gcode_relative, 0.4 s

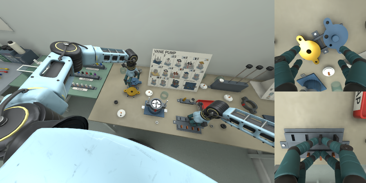R 408 -261 819, 0 0 -100, 21 -98 0, 5, tips 19 -11 131, 19 10 131, -19 7 132, -19 -7 131. L 542 234 881, 0 0 -100, 95 -31 0, 88, tips 19 52 131, 19 -52 131, -19 -53 131, -19 53 131. Base. Head 21 57. Camera 120 25 1443, 51 20 -84, 37 -93 0

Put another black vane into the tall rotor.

T1 G91 G1 X-0.3 Y0.2 Z5.3 A0.0 B0.0 C0.0 S0.0
T1 M100 (thumb) 0.0 14.2 -6.5
T1 M100 (index) 0.0 -20.6 -11.6
T1 M100 (middle) 0.0 -21.1 -12.0
T1 M100 (ring) 0.0 21.2 -11.9
T2 G91 G1 X0.0 Y0.0 Z0.0 A0.0 B0.0 C0.0 S87.7
